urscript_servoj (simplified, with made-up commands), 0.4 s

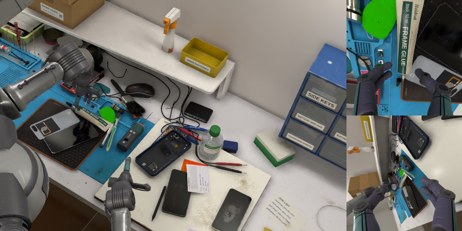R joints 62 27 98 107 45 31 18, 354 78 146, 36 81 -46, -13 -45 -89, 48, tips 0 -30 96, 8 29 97, -8 29 97. L joints 108 20 -39 80 50 -42 -31, 300 428 56, 0 0 -100, -74 -68 0, 33, tips 0 22 96, 8 -23 97, -8 -23 97. Torso joints 312. Camera 66 -696 1295, 31 60 -74, 94 -31 13
right: servoj([1.0761, 0.4779, 1.7107, 1.8600, 0.7879, 0.5442, 0.3221])
right: rq_move(108)
right: set_thumb([0.000, -0.030, 0.096])
right: set_index([0.008, 0.029, 0.097])
right: set_middle([-0.008, 0.029, 0.097])
left: servoj([1.8845, 0.3489, -0.6722, 1.4007, 0.8774, -0.7264, -0.5384])
left: rq_move(154)
left: set_thumb([0.000, 0.022, 0.096])
left: set_index([0.008, -0.023, 0.097])
left: set_middle([-0.008, -0.023, 0.097])
set_torso([0.312])

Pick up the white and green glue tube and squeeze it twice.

right: rq_move(107)
right: set_index([0.008, 0.029, 0.096])
right: set_middle([-0.008, 0.029, 0.096])
left: servoj([1.8095, 0.3720, -0.6310, 1.3509, 0.9023, -0.6987, -0.5401])
left: rq_move(133)
left: set_thumb([0.000, 0.027, 0.096])
left: set_index([0.008, -0.025, 0.097])
left: set_middle([-0.008, -0.025, 0.097])
